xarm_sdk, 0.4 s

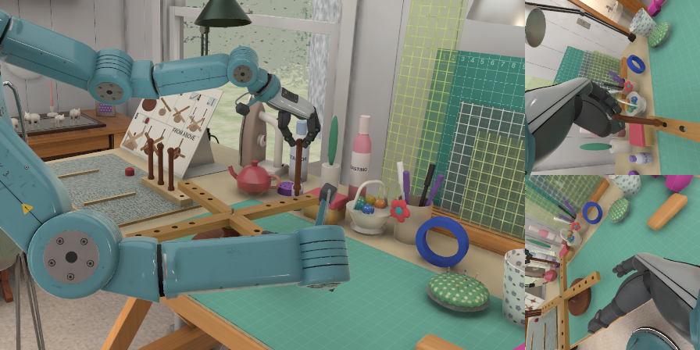R 541 -233 171, -17 96 -22, 77 -1 -64, 96, tips 15 -12 123, 21 106 124, 4 106 125. L 721 153 246, 30 30 -91, -88 46 -14, 14, tips 16 -29 125, 24 -57 125, 7 -59 126. Base. Camera 199 -949 573, 35 88 -32, 94 -35 5
right.set_servo_cartesian([540.9, -233.4, 170.7, -109.2, -47.3, 24.5])
right.set_gripper_position(850)
right.move_thumb(15.0, -12.0, 123.1)
right.move_index(21.2, 105.6, 124.3)
right.move_middle(4.0, 106.3, 125.3)
left.set_servo_cartesian([720.7, 153.1, 245.8, -171.4, 23.3, -114.1])
left.set_gripper_position(122)
left.move_thumb(15.8, -29.4, 124.6)
left.move_index(24.1, -56.9, 125.0)
left.move_middle(6.9, -59.3, 125.8)
base.move(0.0, 0.0, 0.0)

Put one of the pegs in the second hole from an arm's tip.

right.set_servo_cartesian([540.8, -233.3, 171.1, -109.2, -47.3, 24.5])
left.set_servo_cartesian([720.9, 152.7, 241.7, -171.3, 23.2, -114.1])
left.set_gripper_position(0)
left.move_thumb(15.8, -35.1, 123.4)
left.move_index(23.7, -56.1, 124.9)
left.move_middle(6.7, -55.7, 124.5)
base.move(0.1, 0.0, 0.0)
